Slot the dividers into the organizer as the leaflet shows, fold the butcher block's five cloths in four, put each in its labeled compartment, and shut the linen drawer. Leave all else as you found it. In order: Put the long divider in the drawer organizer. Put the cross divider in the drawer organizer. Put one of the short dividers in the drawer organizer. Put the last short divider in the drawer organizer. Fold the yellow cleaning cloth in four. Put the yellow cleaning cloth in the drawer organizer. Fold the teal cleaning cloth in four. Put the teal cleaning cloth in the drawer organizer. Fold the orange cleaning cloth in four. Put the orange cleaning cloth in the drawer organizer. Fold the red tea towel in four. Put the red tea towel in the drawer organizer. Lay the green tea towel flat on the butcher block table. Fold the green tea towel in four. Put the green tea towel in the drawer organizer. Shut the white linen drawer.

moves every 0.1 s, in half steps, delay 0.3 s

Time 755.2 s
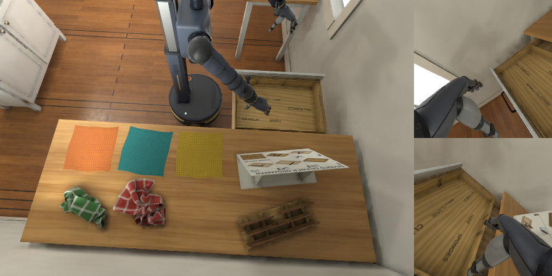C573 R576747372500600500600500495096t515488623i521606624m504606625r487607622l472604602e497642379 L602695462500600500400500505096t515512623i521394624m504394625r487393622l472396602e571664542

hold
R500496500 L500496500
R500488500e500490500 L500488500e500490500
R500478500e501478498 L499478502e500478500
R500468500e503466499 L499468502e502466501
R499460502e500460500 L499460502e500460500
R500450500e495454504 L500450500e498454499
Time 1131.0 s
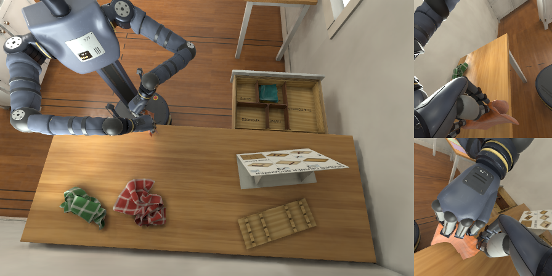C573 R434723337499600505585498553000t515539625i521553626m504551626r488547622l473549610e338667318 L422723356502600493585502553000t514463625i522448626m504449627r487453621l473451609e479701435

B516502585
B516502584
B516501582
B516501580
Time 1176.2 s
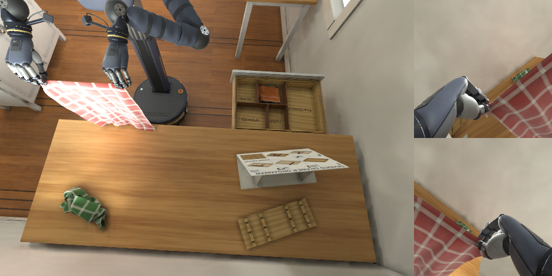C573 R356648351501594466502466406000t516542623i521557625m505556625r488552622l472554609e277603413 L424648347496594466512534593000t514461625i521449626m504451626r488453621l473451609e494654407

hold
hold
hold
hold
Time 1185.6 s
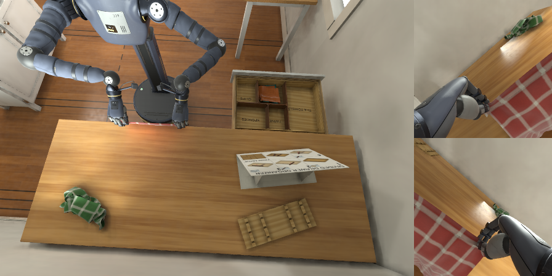C573 R399729342500599483502483401000t516542623i521557625m505556625r488552622l472554609e321666389 L467729338498599483512517598000t514461625i521449626m504451626r488453621l473451609e516702435

R495520429 L498520431
R494520431 L497520433
R493518435 L496518437
R494516441 L497516443
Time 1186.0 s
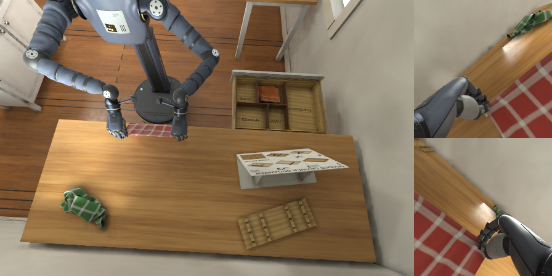C573 R398733327500599483502483401000t516542623i521557625m505556625r488552622l472554609e324669388 L466733323498599483512517598000t514461625i521449626m504451626r488453621l473451609e508706425

R494514448 L499514451
R495512458 L499510458
R496506473 L500506476
hold
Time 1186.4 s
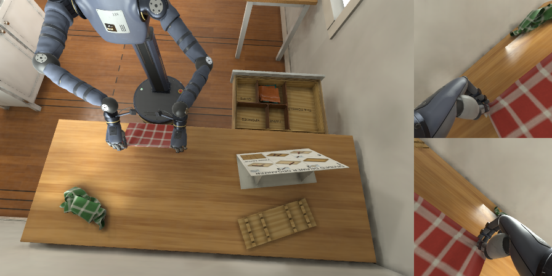C573 R397738312500599483502483401000t516542623i521557625m505556625r488552622l472554609e332674388 L465738308498599483512517598000t514461625i521449626m504451626r488453621l473451609e497707414

hold
hold
hold
hold
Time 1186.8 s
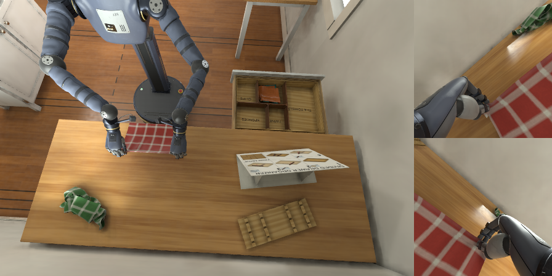C573 R397739308500599483502483401000t516542623i521557625m505556625r488552622l472554609e334676388 L465739304498599483512517598000t514461625i521449626m504451626r488453621l473451609e495707411

B504500500
B514500500
B527500500
B539500500
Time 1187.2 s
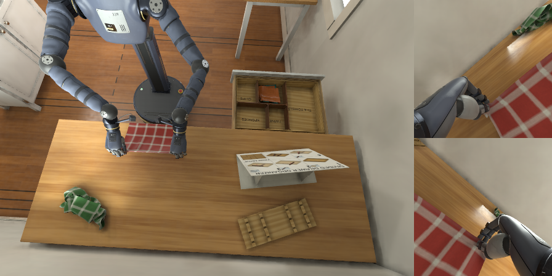C573 R397739308500599483502483402000t516542623i521557625m505556625r488552622l472554609e334676388 L465739304498598483512518598000t514461625i521449626m504451626r488453621l473451609e495707411

B548500501
B556500501
B560500500
B562500500
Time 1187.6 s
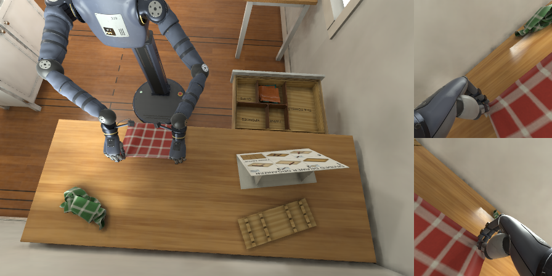C573 R396739298500598482502482402000t516542623i521557625m505556625r488552622l472554609e333676378 L464739295498598482512518598000t514461625i521449626m504451626r488453621l473451609e494707401

B560500500
B556500500
B549500500
B540500500
